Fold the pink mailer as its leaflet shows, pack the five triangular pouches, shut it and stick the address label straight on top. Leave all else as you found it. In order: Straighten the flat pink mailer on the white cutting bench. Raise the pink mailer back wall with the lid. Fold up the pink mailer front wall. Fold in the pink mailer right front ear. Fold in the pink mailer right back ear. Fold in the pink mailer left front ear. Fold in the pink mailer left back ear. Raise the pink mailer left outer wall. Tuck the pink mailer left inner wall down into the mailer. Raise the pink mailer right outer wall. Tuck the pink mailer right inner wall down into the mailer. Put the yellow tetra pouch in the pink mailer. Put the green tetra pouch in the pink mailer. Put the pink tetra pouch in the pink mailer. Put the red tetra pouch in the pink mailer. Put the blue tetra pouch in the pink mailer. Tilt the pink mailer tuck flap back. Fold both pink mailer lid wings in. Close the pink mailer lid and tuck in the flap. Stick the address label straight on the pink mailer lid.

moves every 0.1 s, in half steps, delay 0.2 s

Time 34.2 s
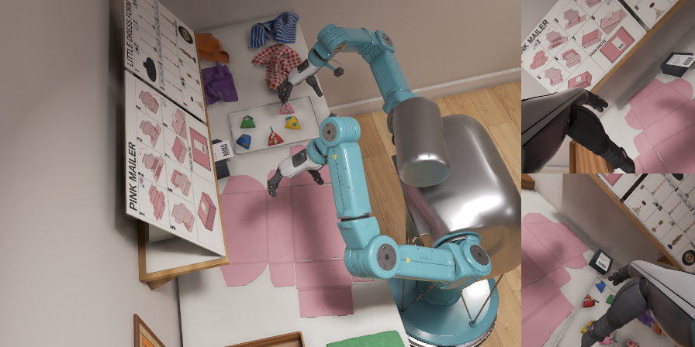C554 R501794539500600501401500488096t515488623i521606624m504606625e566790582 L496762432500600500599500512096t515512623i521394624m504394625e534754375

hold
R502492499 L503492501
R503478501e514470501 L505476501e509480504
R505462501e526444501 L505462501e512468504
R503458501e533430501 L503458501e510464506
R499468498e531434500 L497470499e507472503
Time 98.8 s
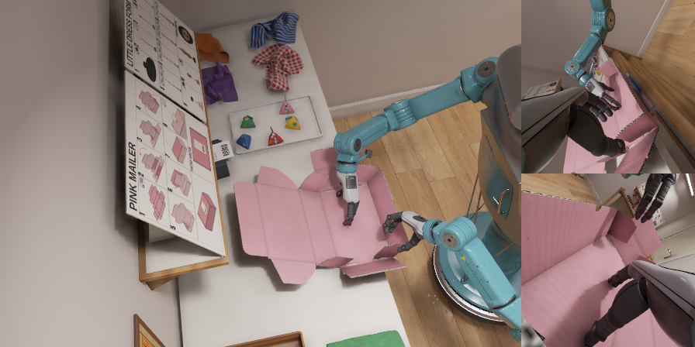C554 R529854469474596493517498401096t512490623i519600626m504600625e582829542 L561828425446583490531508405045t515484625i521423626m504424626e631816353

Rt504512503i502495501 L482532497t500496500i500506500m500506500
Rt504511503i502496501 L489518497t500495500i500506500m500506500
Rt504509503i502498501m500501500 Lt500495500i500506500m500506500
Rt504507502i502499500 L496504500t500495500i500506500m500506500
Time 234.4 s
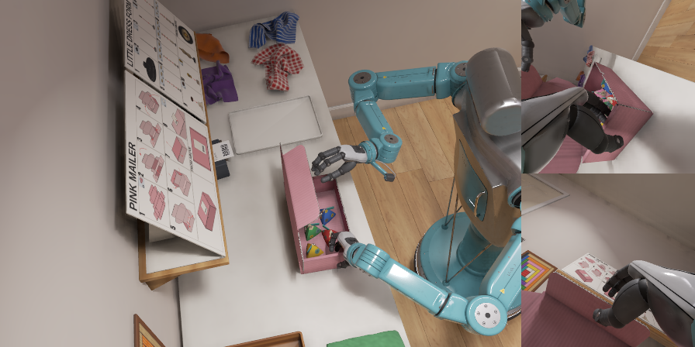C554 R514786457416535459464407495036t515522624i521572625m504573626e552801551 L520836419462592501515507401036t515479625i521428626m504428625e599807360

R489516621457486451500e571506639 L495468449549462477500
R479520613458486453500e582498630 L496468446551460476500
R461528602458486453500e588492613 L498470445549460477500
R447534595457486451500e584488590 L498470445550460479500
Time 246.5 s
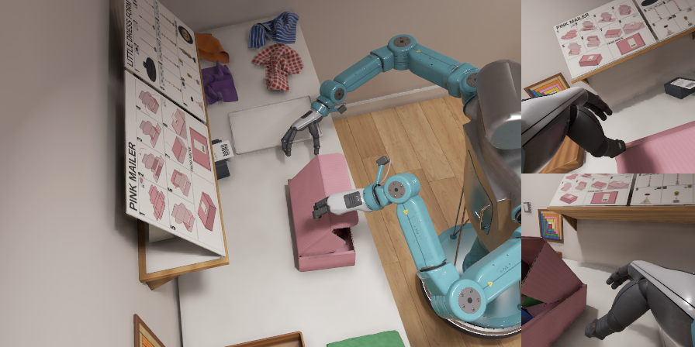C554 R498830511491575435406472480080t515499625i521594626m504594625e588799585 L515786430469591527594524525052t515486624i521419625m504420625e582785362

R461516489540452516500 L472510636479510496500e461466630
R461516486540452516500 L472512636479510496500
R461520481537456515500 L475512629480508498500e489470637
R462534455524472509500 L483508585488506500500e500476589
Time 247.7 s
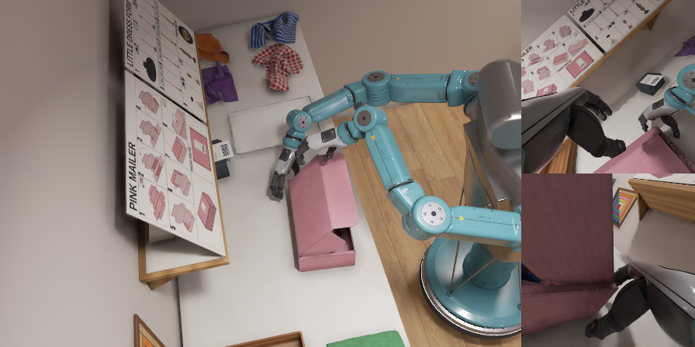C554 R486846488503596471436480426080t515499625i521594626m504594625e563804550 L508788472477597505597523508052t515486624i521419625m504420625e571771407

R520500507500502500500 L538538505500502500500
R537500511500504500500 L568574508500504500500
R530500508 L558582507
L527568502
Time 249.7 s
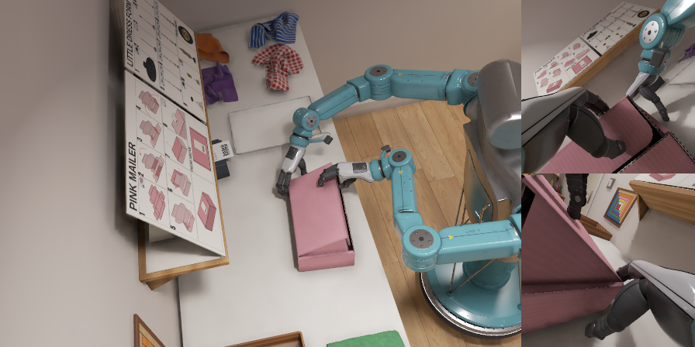C554 R491846489503596471434480427080t515499625i521594625m504594625e566804557 L520824473443582504582557505053t515487624i521419625m504419625e569794399

L502520499499500517500t500497500
L504522500499498510500
L507514500500500493500
L509506499503500477500
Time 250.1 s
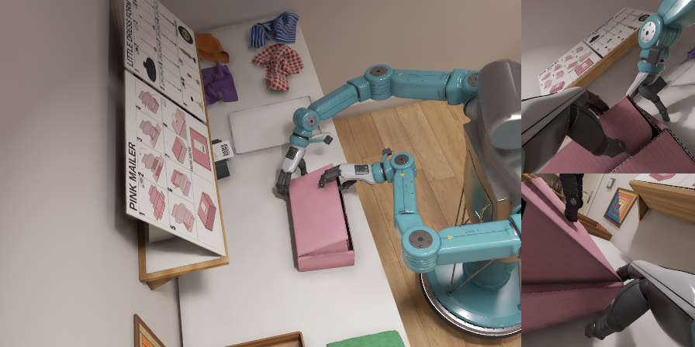C554 R491846489503596471434480427081t515499625i521594625m504594625e566804557 L520826473438578504578562505052t515486625i521419625m504419625e569795399

L509506499502500468500
L509512499501500471500t500497499m500502499e501494497
L514522501502500480500t501495499i500505500m500503499
L517530501t500502500i500502500m500503500
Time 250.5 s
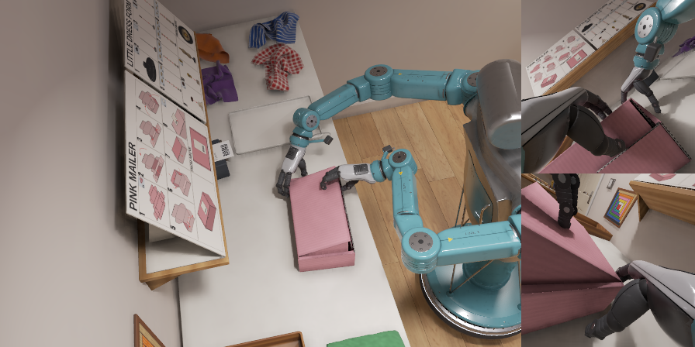C554 R491846489503596471435480427080t515499625i522594625m504594625e566804557 L523827473451587505587549505052t515485625i521418625m504417626e569796399

L516536500m500504500
Ri499500500 L513536502499500503500t500505500m500504500
R500500500 L512532500500500504500t500502500m500505500
L510528501499500503500m500506500
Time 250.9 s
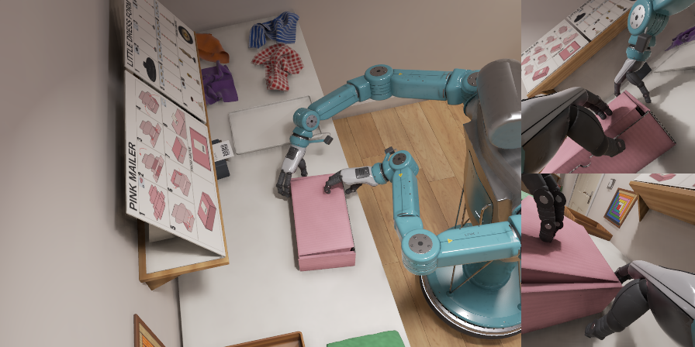C554 R491846489503596471435480427080t515499625i522594625m504594625e566804557 L526833473456590505590544506052t515485625i521420626m504417625e569798399

L505524501
R493492516 L503520501
R481478542 Lm500507499
R478462564e503478517 L503494501e497488499
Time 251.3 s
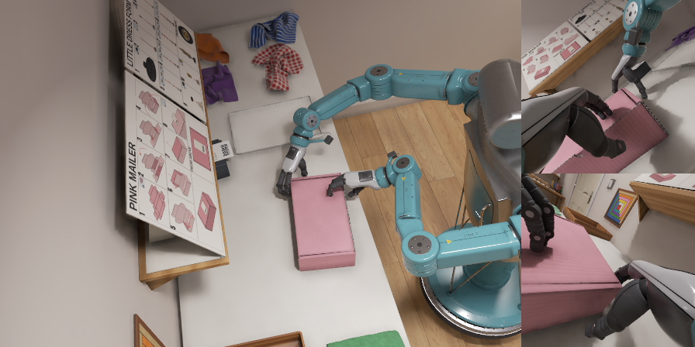C554 R491846489502596471435480427080t515499625i521594625m504594625e566804557 L528837473453588505588547506054t515487624i521420626m504416625e570801399

R491452571e510472532 L510452501m500509500e496466500
R502458557 L513434502m500509500e496462500
R505476527 L508456502m500499500
R501496506 Lm500496500
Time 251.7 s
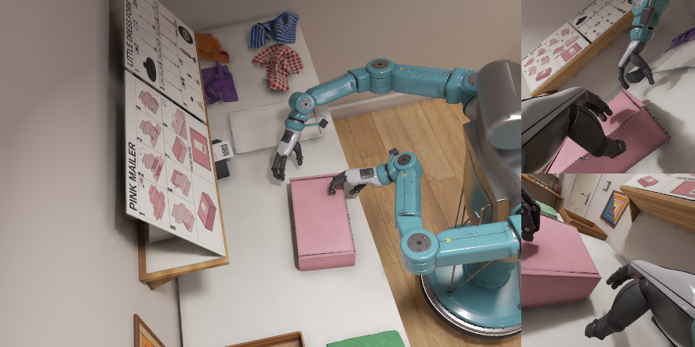C554 R488838502502596471435480427080t515499625i521594625m504594625e567800560 L529831474454589505589546506050t515487624i521420626m504423625e569799399

L497500499
hold
Lm500499500
hold
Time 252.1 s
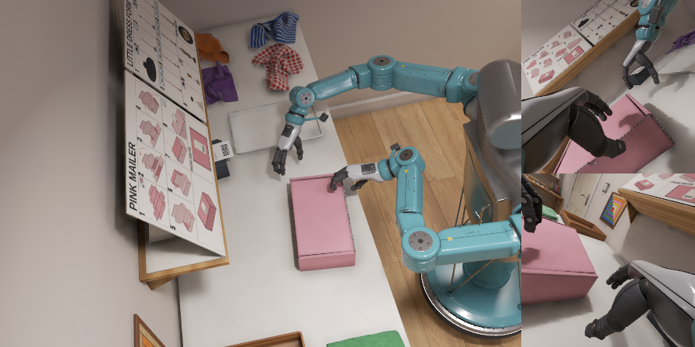C554 R489836504502596471435480427080t515499625i521594625m504594625e568799562 L530828473454589505589545506051t515487624i521420626m504421625e569796399

R492496507499512505500t500505500i500494500m500494500 L495492484503508493500t500495500i500505500m500505500
R485484521497532518500t500511500i500488500m500489500 L487480454509522480500m500505500
R478476529494544529500t500511500i500488500m500488500 L480470431513532471500t500495500i500505500m500505500
R478472529493548532500t500511500i500495500m500495500 L479466426517536469500t500496500i500506500m500505500
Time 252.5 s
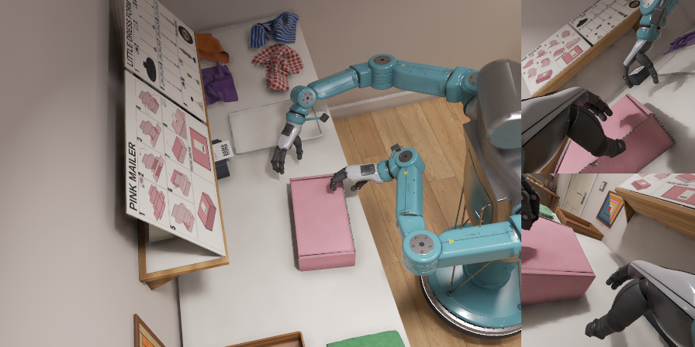C554 R487835505498596471431477432074t516502625i521590625m504591625e568799563 L529827471458590508591542502047t515485625i521423626m504423625e569795397

R477474528492546530500t500503500i500496500m500495500 L480466431515534470500t500496500i500506500
R479476524493542527500t500503500 L480468435514530473500t500496500i500506500m500505500e540480418
R481480523495540526500t500502500i500497500m500498500 L480472440514530477500t500495500i500506500m500505500
R479478524493544527500t500515498i500490499m500495499e513554502 L483482436512534493500t500495500i500506500
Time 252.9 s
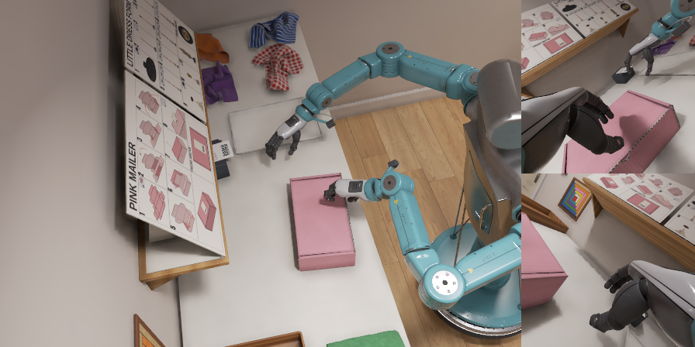C554 R482830512467591473419458459054t516512625i521581625m504582625e576797574 L526821457483595525596522482035t515480625i521430626m504428625e576793373

R473478528493546532500t500501500i500499500m500499500e508572490 L485496428509538511500t500495500i500506500m500505500
R463488532490536538500i500502500 L484504423507538524500t500495500i500506500m500504500
R457500533489520544500 L485506425508538528500t500495500i500506500m500505500
R454516532489504544500 L486506434506534526500t500495500i500506500m500505500
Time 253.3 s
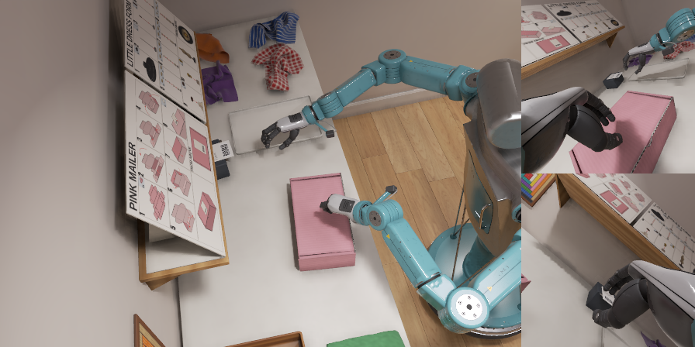C554 R476825517442579484422439486043t516519624i521576625m504578625e579805575 L522818443491593535589523460023t515474625i521437626m504434625e585793358

R455522527491494543500 L487506440507530524500t500495500i500506500m500505500
R462528523494492536500 L489504451505526520500t500495500i500506500m500505500
R479526515498496520500 L494502471503514512500t500495499i500506499m500505500
Lt500494500m500505500
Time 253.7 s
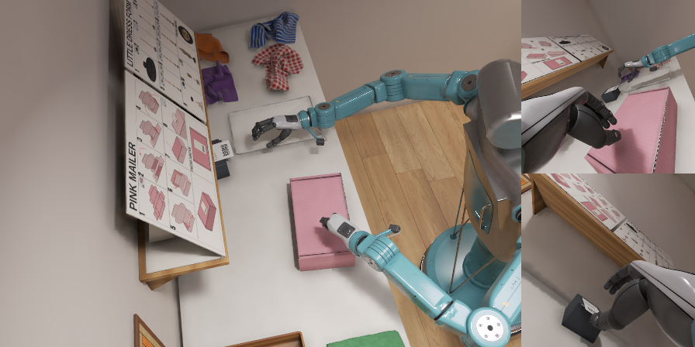C554 R466826523420556479444418492050t515514625i521579625m504579625e582822569 L519818430484589543571541443011t516468625i521444626m504440625e595798348

R498502504 L500500500m500505500
Lt500496500i500501500m500505500
R500502500500500500500 Lt499495500m500504500
Lt500493498i499503499m500502499 B506497500
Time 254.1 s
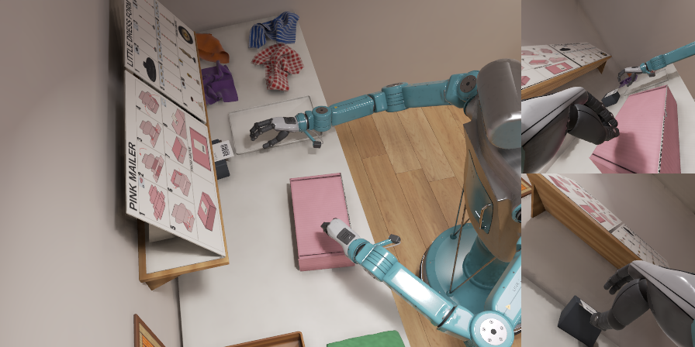C554 R464828524417552478449415492050t515514625i521579625m504579625e583830563 L518818428482588545567544440000t516462625i521449625m504447625e597800347

Lt502480492i498513495m500506497 B518492500
Lt504470485i498521490m501509495 B531487500
Lt503479491i499516493m500506497 B536486499
Lt502489495i500510496m500502499 B530488499
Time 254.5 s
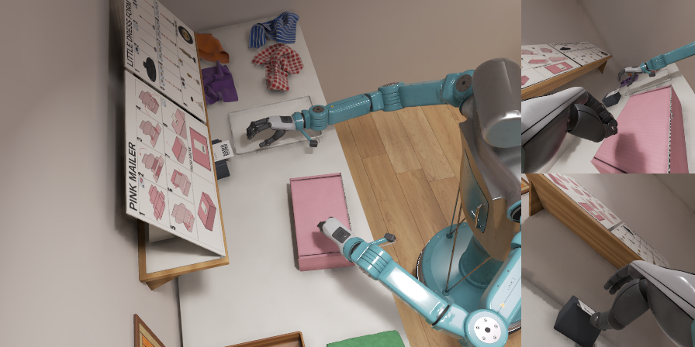C554 R459828526417551478449414492050t515514625i521579625m504579625e579831565 L513818429482588544567544440000t514457624i520449625m504451624e594800348

Lt501497498i500504498m499499500 B516493500
Lt501501500i500501500m500498501
hold
Lt500499499
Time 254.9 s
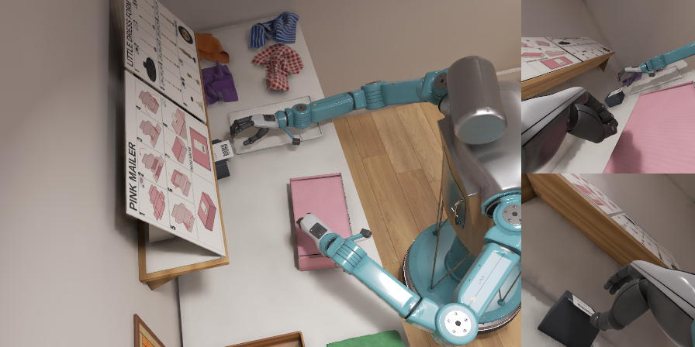C554 R447829530417552478449415492050t515514625i521579625m504579625e566831569 L501819433483588544567544440000t514458623i521449625m504450624e580800352

R498502501 Li500502499
hold
Lm500501500
hold
